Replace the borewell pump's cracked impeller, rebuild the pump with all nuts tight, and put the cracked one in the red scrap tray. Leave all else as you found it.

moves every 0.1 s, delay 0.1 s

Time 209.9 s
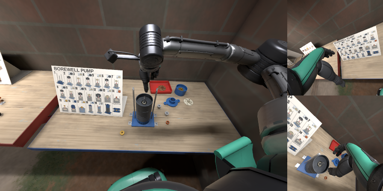C547 R505571335510600500503500600048t515516624i524579626m506578625r490540566l479539560e586532310 L407530298500600500534500406096t515512623i521394624m504394625r487393622l472396602e374535225 E480540

R561503527500508500500t500499500i500498500m500499500
R562508528500508500500t500502500i500498500m500498500
R561511527500509499500t500506499i499494499m500495499
R560514527500509499500t500502500i500498500m500498500l500500501
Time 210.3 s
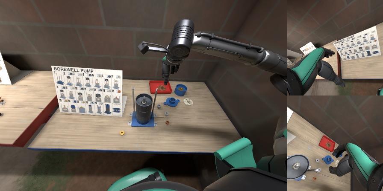C547 R530571346510599499514500599040t515519624i524573626m506574625r490540566l479539559e603535297 L407529298500600500534500406096t515512623i521394624m504394625r487393622l472396602e373535224 E480540

R559517527501508500500t500503500i500498500m500498500l501500500
R559521527501508500500t500499500i500501500m500501500r500500501
R558524526500509500500i500501500
R556528526500509499500t500499500
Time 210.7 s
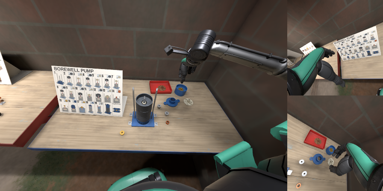C547 R558580358510599497528500596033t515523624i524571625m506571625r490540566l479539559e614538281 L407529298500600500534500406096t515512623i521394624m504394625r487393622l472396602e374536225 E480540

R553533525500508499500
R550539523501508500500
R546545521501509500500
R538552518501509500500
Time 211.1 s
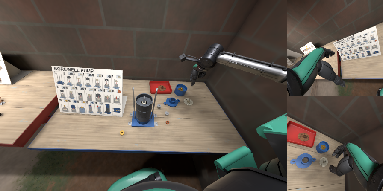C547 R578592367510599495537501593035t515522624i524572625m506572625r490540566l479539559e616538277 L407529298500600500534500406096t515512623i521394624m504394625r487393622l472396602e374535225 E480540

R530558515500508500500
R519558510500508500500
R510551505501507499500
R502535502
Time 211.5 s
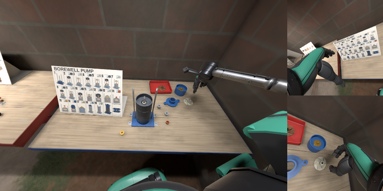C547 R593618372510599493549501587035t515522624i524572625m506572625r490540566l479539559e613542282 L407529298500600500534500406096t515512623i521394624m504394625r487393622l472396602e374535224 E480540

R499519500
R498509500e498498505
R499505500e498498504
hold
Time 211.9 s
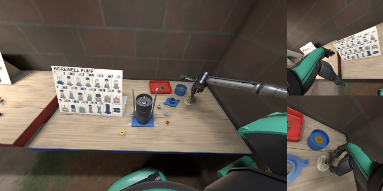C547 R593625373511599494551500586035t515522624i524572625m506572625r490540566l479539559e612543284 L407529298500600500534500406096t515512623i521394624m504394625r487393622l472396602e374535225 E480540

hold
R500500500
hold
hold
R499504499500495500500
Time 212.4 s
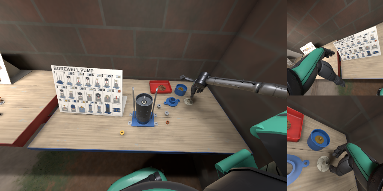C547 R593625373511599494551500586035t515522624i524572625m506572625r490540566l479539559e612543285 L407529298500600500534500406096t515512623i521394624m504394625r487393622l472396602e374535225 E480540

R499509499500489500500
R500513499500485500500
R500514500500484501500
R500514499500489501500
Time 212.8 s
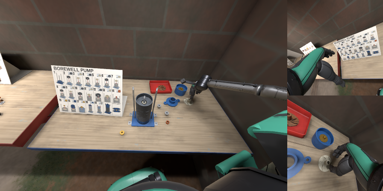C547 R593629373512599495536500593035t515522624i524572625m506572625r490540566l479539559e613543283 L407529298500600500534500406096t515512623i521394624m504394625r487393622l472396602e374535225 E480540

R500513500
R499516500
R499518500
R500514500
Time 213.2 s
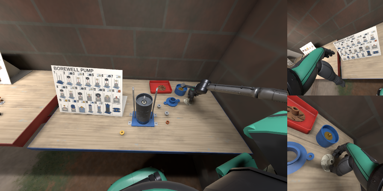C547 R593636373511599496530500595035t515522624i524572625m506572625r490540566l479539559e612544284 L407529298500600500534500406096t515512623i521394624m504394625r487393622l472396602e374535225 E480540

R500508500
R500503500
hold
hold
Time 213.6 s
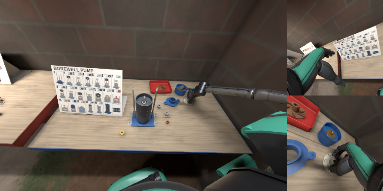C547 R593639373511599496530500595035t515522624i524572625m506572625r490540566l479539559e611545286 L407529298500600500534500406096t515512623i521394624m504394625r487393622l472396602e374535225 E480540

hold
R500499500500499500500t500505500i500494500m500495500
Rt500511500i500488500m500490500
R500499500500500500500t500511500i500487500m500489500
R500500499500502500500t500510500i500494499m500490500
R500500500500501500500t500498500m500495500
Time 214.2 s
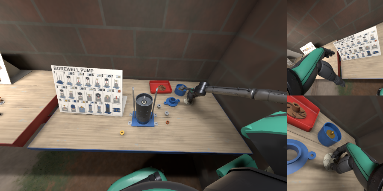C547 R593639373511599496530500596015t515531625i524560626m506562625r490540566l479539559e611545285 L407529298500600500534500406096t515512623i521394624m504394625r487393622l472396602e374535225 E480540

R500500500500499500500t501505498i499496499m500498499r500500499
Rt501513495i499492498m500496497r500500497l500500498
R501500499500501500500t501515495i499493498
Rt501513496r500500497l501500497
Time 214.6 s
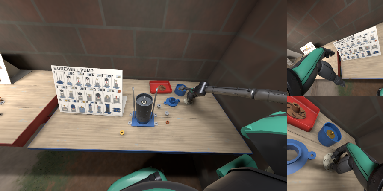C547 R593639373511599496530500596013t515532624i524559625m506561625r490540564l479539558e611545285 L407529298500600500534500406096t515512623i521394624m504394625r487393622l472396602e374535225 E480540

R500498500500500500500i499494498m500493497r500500497
R499488500r500500497l501501497
R499474500500499500500r500500497
R498457499500498500500
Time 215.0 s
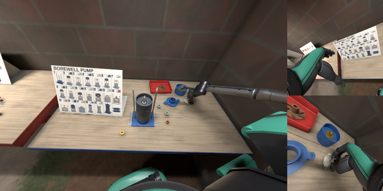C547 R593636372511599496530500595011t515533623i524557625m507561625r490540561l479539555e612545285 L407529298500600500534499406096t515512623i521394624m504394625r487393622l472396602e374535225 E480540

R495446497500497500500t502513496i498494498r500501497l500500498
R488439495500496500500
R482437492500496500500t502515496i498493498m499492497r500501498l500501498
R474439488500496500500t502516495i499492497m499491496r500501498l500501499
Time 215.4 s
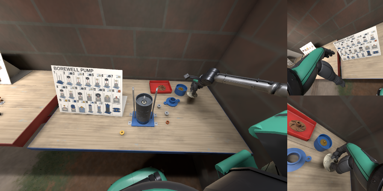C547 R589614371512599497526500597011t515533623i523557625m507561625r490540558l479540552e616540277 L407529298500600500534500406096t515512623i521394624m504394625r487393622l472396602e374535225 E480540

R468442485499495500500t502517494m499490496
R462447483499495500500r500501499l500501499
R458451481499496500500r499501499
R453456479499496499500
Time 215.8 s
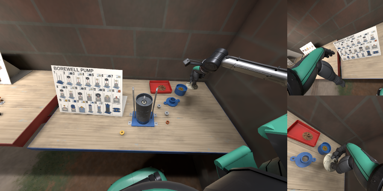C547 R576591365512599498520499598010t515534623i524557625m506561625r490542556l478541551e618538274 L407529298500600500534500406096t515512623i521394624m504394625r487393622l472396602e374535225 E480540

R450460478499496499500
R447465477499496500500
R446469476499496500500e486494528
R444473475499495500500e481493532
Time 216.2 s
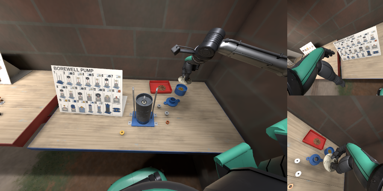C547 R555575356512599499515500599010t515534623i524557625m506561625r490542556l478542551e615537280 L407529298500600500534500406096t515512623i521394624m504394625r487393622l472396602e374535225 E480540

R442475474500495500500e476490535
R441481474500496500500
R440484474499496500500
R439490473499496500500
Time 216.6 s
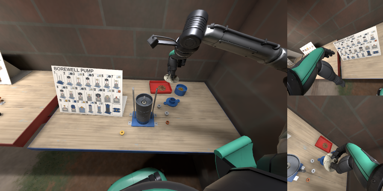C547 R527565345512599500508500600010t515534623i524557625m506561625r490542556l478542551e601533298 L407529298500600500534500406096t515512623i521394624m504394625r487393622l472396602e374535225 E480540

R440495474500496500500e454489536
R446508476500496500500
R455519479499496500500
R473529487
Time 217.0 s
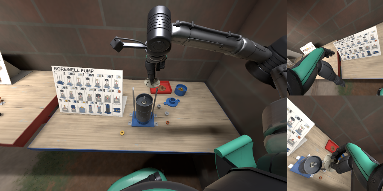C547 R507566336513599500503499600010t515534623i524557625m506561625r490542556l478542551e587530309 L407530298500600500534500406096t515512623i521394624m504394625r487393622l472396602e374535225 E480540

R490531496
R500529500
R502523500t502510497i498495498m500493497r500501499
R501514499
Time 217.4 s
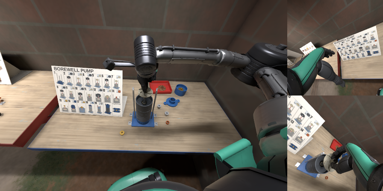C547 R502579334512599499501500600010t515533624i524557625m506561625r490542556l478542551e581536313 L407529298500600500534500406096t515512623i521394624m504394625r487393622l472396602e374535224 E480540

R500507500r500501500
Ri499494498
hold
hold
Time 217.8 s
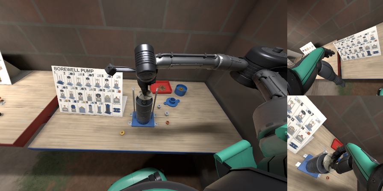C547 R502581334512599500501500600011t515533624i523557625m506561625r490543556l478542551e582537313 L407529298500600500534500406096t515512623i521394624m504394625r487393622l472396602e374535225 E480540

R500503500502506502500e498499501
R500507500504510504500
R500510500503508503500
R500510500
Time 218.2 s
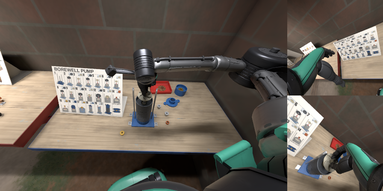C547 R502584334509600502510497599011t515533624i524557625m506561625r490543556l478542551e581537313 L407530299500600500534500406096t515512623i521394624m504394625r487393622l472396602e374536224 E480540

R500511500
R500514499t501512497
R500512500t500514496i499494498m500492497
R500506500t500511497i499495499m500494498
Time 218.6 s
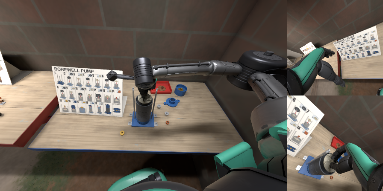C547 R502589334509600502511497599010t516533624i523556625m506561625r490543556l478542551e580540313 L407530299500600500534500406096t515512623i521394624m504394625r487393622l472396602e374536224 E480540

Rm500494497
Rt500513496i499495498m500493497
Rt500511497i499496498
Rm500494497
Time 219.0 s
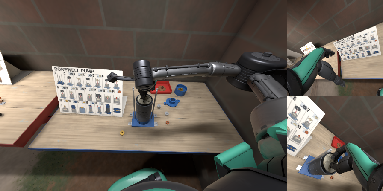C547 R502590334509600502511497599010t516533624i523556625m506561625r490543556l478542551e580540313 L407530299500600500534500406096t515512623i521394624m504394625r487393622l472396602e374536225 E480540

R501502500
R501512500
R500522500t499513496
R500519501t499515495i499495498m499493497
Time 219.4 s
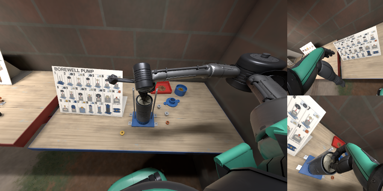C547 R502594334509600502511497599010t516532624i523556625m506560624r490543556l478542551e580542313 L407530299500600500534500406096t515512623i521394624m504394625r487393622l472396602e374536225 E480540

R501510501t499517494i499494498m499492497
Rt500518494
Ri499494498
Rt499517494
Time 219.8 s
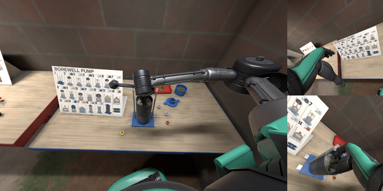C547 R502597334509600502511497599010t516533624i524556625m506560624r490543556l478542551e580543313 L407530299500600500534500406096t515512623i521394624m504394625r487393622l472396602e374536225 E480540

hold
Rt499513495i499495498m500494497
R501501501500499500500t500505499i500499499m500498499
Rt500499500i500501500m500501500
R501501500500500500500t500499500i500502500m500502500
R501501500500502500500t500499500i500502500m500502500e499496502
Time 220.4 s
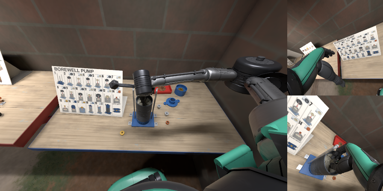C547 R502597334509600502510497599012t517531624i524556624m506561624r490543556l478542551e580543313 L407530299500600500534500406096t515512623i521394624m504394625r487393622l472396602e374536225 E480540

R501500500500500500500t499499500i500503500m500503500e499496501
R500498500t499495500i500508501m500506501r500499501l500499501
R500490500t499491500i500511501m500507501r500499502
R501483500t499492500i500509501m500506501r500498506l500499504
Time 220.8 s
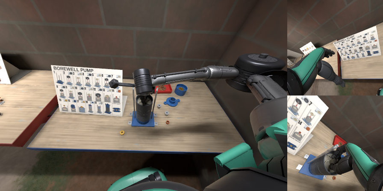C547 R502596334509600502511497599022t516527624i524563625m506566625r490542557l478541551e581542313 L407529298500600500534500406096t515512623i521394624m504394625r487393622l472396602e374535225 E480540

R501486500t499497500i500505500r500499504
R500494500m501502500l501499506
Rt500501500i500501500r500500502
Rt500501500l501499504
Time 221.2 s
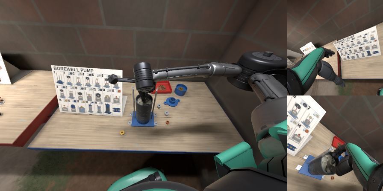C547 R502591334509600502511497599033t515522624i524570625m506571625r490541562l479539558e581540313 L407529298500600500534500406096t515512623i521394624m504394625r487393622l472396602e374535225 E480540

R500499500t500499500i500502500m500501500r500500502
R500492499t500499500r500500502
R500484499r500500502
R500474500r500500502
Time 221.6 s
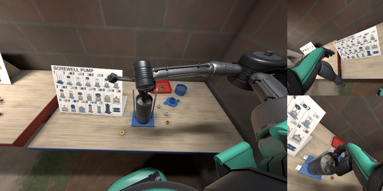C547 R502589334509600502511497599034t515522624i524571625m506571625r490541564l479539560e581540313 L407529298500600500534500406096t515512623i521394624m504394625r487393622l472396602e374535225 E480540

R500467500
R500461500e498483500
R502461500500497499500e504477497
R512468498500481499500e529485484
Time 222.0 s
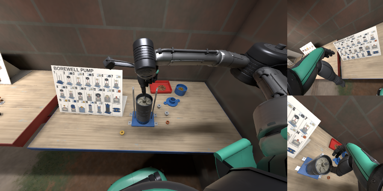C547 R502575334509600502510497599035t515522624i524572625m506572625r490541566l479539560e581535313 L407529298500600500534500406096t515512623i521394624m504394625r487393622l472396602e374535225 E480540

R524479495499463500500e557496464
R535490492499452500500
R540492492499449500500
R539498492499450500500
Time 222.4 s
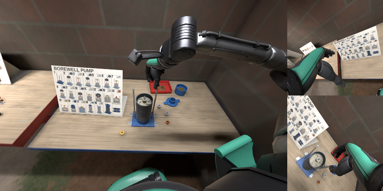C547 R512567332508600506459498591035t515522624i524572625m506572625r490541566l479539560e600532300 L407529298500600500534500406096t515512623i521394624m504394625r487393622l472396602e374535224 E480540

R535499493499453500500
R532504494500455501500
R530510495500456501500
R529518496500455500500
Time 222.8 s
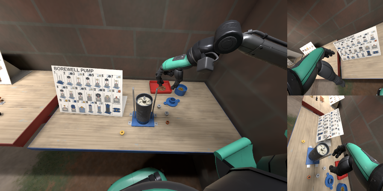C547 R527568329504599510411499546035t515522624i524572625m506572625r490541566l479539560e617536275 L407529298501600500534500406096t515512623i521394624m504394625r487393622l472396602e374535225 E480540

R527526497500452500500
R524534497499450500500
R519540498499451500500
R515547498500459500500
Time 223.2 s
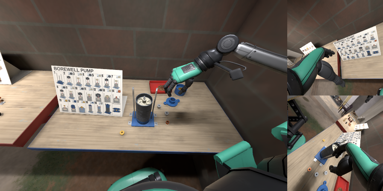C547 R538582328497599511404500471035t515522624i524572625m506572625r490541566l479539560e618537272 L407529298500600500534500406096t515512623i521394624m504394625r487393622l472396602e374535225 E480540

R512556498500476500500
R510562498
R508564498
R506562499
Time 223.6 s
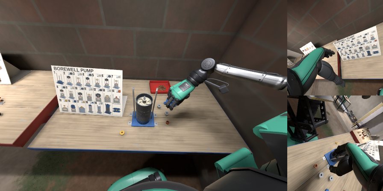C547 R542607327495599509413500451035t515522624i524572625m506572625r490541566l479539560e617539276 L407529298500600500534500406096t515512623i521394624m504394625r487393622l472396602e374535225 E480540

R503557500
R501547500
R500530499
R500515499
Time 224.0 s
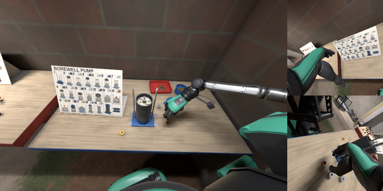C547 R543626327495599509413500451035t515522624i524572625m506572625r490541566l479539560e615542280 L407529298500600500534500406096t515512623i521394624m504394625r487393622l472396602e374535224 E480540

R500507499
R500504500
R500502500
hold
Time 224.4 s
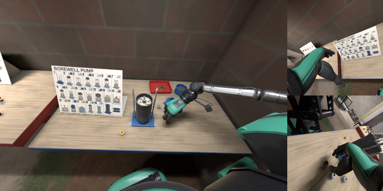C547 R543629327495599510413500451035t515522624i524572625m506572625r490541566l479539560e614543281 L407529298500600500534500406096t515512623i521394624m504394625r487393622l472396602e374535225 E480540

hold
R500511500
R500523500
R500531500
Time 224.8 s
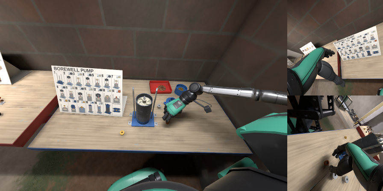C547 R543634327495599509413500451035t515522624i524572625m506572625r490541566l479539560e613545283 L407529298500600500534500406096t515512623i521394624m504394625r487393622l472396602e374535225 E480540

R499531501
R500522500
R500511499
hold
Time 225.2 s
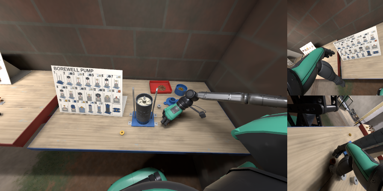C547 R543643327495599509413500451035t515522624i524572625m506572625r490541566l479539560e611548286 L407529298500600500534500406096t515512623i521394624m504394625r487393622l472396602e374535224 E480540

hold
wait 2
Rt500505500i500495500m500494500
R500500500500499500500t500511500i500490500m500488500
R500500500500500500500t500511500i500488500m500488500
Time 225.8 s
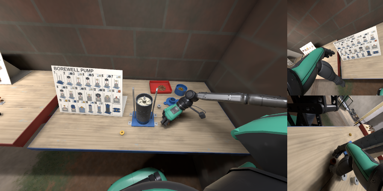C547 R543643327495599510413500451033t515523624i524571625m506570625r490541566l479539560e611548286 L407529298500600500534500406096t515512623i521394624m504394625r487393622l472396602e374535225 E480540

R500500501500502500500t500509500i500495500m500494500
R501500500500501500500t500498500i500495500m500499499
R501501500500499500500t500505498i499499499m500495497l500500499
R500501500t501511496i499496498m499492496r500500497l500500498
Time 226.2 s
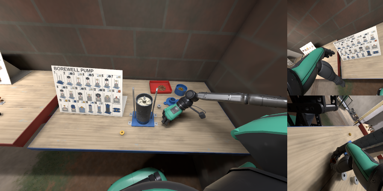C547 R543643327495599509412500452016t515530625i524561626m507562626r490541566l479539560e611548286 L407529298500600500534500406096t515512623i521394624m504394625r487393622l472396602e374535225 E480540

R500500500500501500500t502518494i499495497m499491496l501500497
R500500500t501516495r500500497
R500498500500500500500i499494499m500491497r500500497l501501497
R500488500t500509498i499497500m500493498
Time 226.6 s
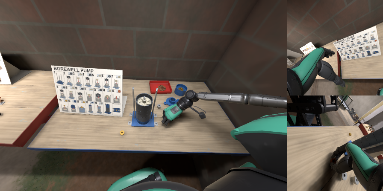C547 R543643327495599509412500452013t516532624i524560624m506561625r490541563l479539557e611548286 L407529298500600500534500406096t515512623i521394624m504394625r487393622l472396602e374535225 E480540

R500474500r500500497l500500498
R500458500t500510497r500501497l500500498
R499447500l500500498
R498440500t500512496i500496498m500492496r500501497l500501498
